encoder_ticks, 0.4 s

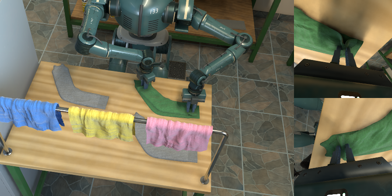R joints 92 2 -107 107 -93 73 -25, 309 61 818, 0 0 -100, 78 63 0, 17. L joints 77 69 -91 115 72 -75 56, 426 311 819, 17 2 -99, -12 99 0, 16. Torso joints 334. Base. Camera 1472 118 2210, -61 -2 -79, -12 99 7
3097,2074,829,3261,989,2879,1769,17,2921,2832,1016,3360,2868,1199,2685,16,334,0,0,2048

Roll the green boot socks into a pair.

3096,2079,825,3274,983,2877,1778,26,2919,2841,1017,3358,2870,1204,2674,26,334,0,0,2048
